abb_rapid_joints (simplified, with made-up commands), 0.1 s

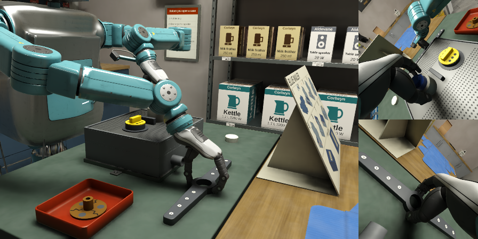R joints 85 16 -92 59 -131 54 -122, 684 -117 16, 0 0 -100, 100 -1 0, 54, tips 15 11 124, 24 81 125, 6 79 125. L joints 98 27 -90 123 52 -85 83, 455 30 144, 0 0 -100, -97 25 0, 62, tips 15 -8 124, 24 -85 125, 7 -85 125. Torso joints 270. Base. Camera 932 -725 348, -45 85 -26, 88 47 3
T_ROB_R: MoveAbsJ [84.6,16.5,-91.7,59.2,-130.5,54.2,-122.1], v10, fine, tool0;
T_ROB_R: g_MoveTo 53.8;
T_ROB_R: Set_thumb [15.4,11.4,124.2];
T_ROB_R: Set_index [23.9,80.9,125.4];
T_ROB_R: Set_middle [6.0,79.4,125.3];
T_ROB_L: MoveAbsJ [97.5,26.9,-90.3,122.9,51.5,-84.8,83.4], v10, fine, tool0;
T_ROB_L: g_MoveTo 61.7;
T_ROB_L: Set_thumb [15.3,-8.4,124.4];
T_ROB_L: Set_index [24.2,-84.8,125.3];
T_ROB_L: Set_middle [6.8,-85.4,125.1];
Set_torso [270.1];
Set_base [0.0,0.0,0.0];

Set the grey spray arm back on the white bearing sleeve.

T_ROB_R: g_MoveTo 36.1;
T_ROB_R: Set_thumb [16.4,30.4,122.2];
T_ROB_R: Set_index [22.9,72.9,125.4];
T_ROB_R: Set_middle [6.0,73.4,124.3];
T_ROB_L: MoveAbsJ [101.6,27.1,-88.3,122.8,56.8,-85.7,82.5], v200, fine, tool0;
T_ROB_L: g_MoveTo 61.0;
T_ROB_L: Set_thumb [15.3,-9.4,124.4];
T_ROB_L: Set_index [24.2,-83.8,125.3];
T_ROB_L: Set_middle [6.8,-83.4,125.1];
Set_base [0.0,0.1,0.0];
